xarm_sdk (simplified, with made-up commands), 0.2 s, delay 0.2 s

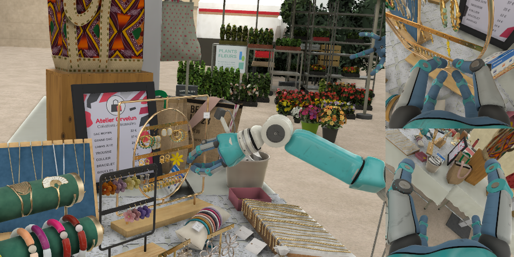R 402 -115 400, 13 94 -30, 95 -20 -22, 126, tips 0 -73 123, 72 0 123, 0 72 123, -72 0 123. L 285 735 142, 71 54 -46, 69 -36 64, 16, tips 0 15 123, 15 0 123, 0 -15 123, -14 0 123. Camera -587 1422 460, 77 -60 -21, -60 -80 5
right.set_servo_cartesian([402.3, -114.5, 400.3, -143.8, -67.9, 43.9])
right.set_gripper_position(850)
right.move_thumb(0.0, -72.5, 123.2)
right.move_index(72.4, 0.0, 123.3)
right.move_middle(0.0, 72.4, 123.3)
right.move_ring(-72.4, 0.0, 123.3)
left.set_servo_cartesian([284.6, 735.0, 142.3, 126.0, -38.2, 103.0])
left.set_gripper_position(109)
left.move_thumb(0.0, 15.1, 123.3)
left.move_index(14.9, 0.0, 123.5)
left.move_middle(0.0, -14.5, 123.0)
left.move_ring(-14.3, 0.0, 123.4)

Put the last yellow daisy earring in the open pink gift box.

left.set_servo_cartesian([297.9, 744.7, 140.2, 126.5, -38.6, 102.7])
left.set_gripper_position(107)
left.move_thumb(0.0, 15.3, 123.0)
left.move_index(15.6, 0.0, 123.3)
left.move_middle(0.0, -14.6, 123.0)
left.move_ring(-14.4, 0.0, 123.3)
